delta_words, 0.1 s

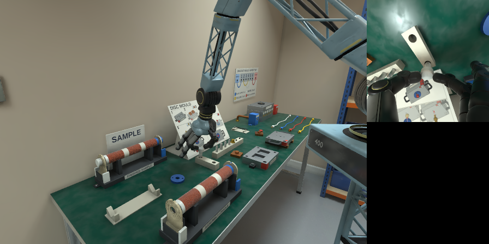R 85 405 900, -8 97 23, -95 0 -32, 24, tips 0 -26 158, 30 107 170, 0 21 160, -30 107 170. Base. Camera 482, 0 28 96, 100 0 0

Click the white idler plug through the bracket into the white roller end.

R left 3 up 27 near 10 ccw 2 tipright 2 close 15t500509496i500492504m500487494r500493504 B500500500
